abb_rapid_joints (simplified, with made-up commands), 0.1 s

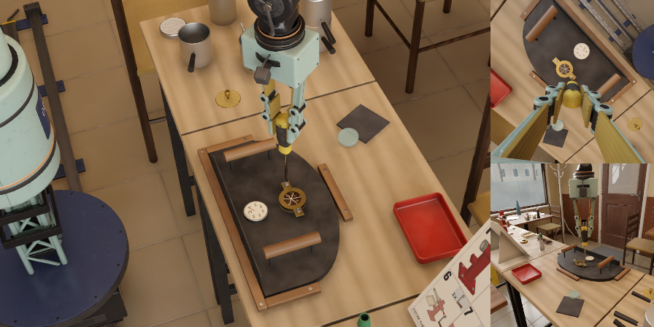R joints 38 33 103 0 43 105, 617 -468 219, 0 0 -100, -60 80 0, 31. Torso joints 162. Camera 283 -1513 1411, 15 63 -76, 95 -30 -6
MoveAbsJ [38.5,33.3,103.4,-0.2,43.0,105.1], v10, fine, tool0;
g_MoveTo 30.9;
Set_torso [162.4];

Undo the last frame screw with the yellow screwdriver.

MoveAbsJ [38.5,33.3,103.4,-0.3,43.1,125.6], v10, fine, tool0;
g_MoveTo 19.8;
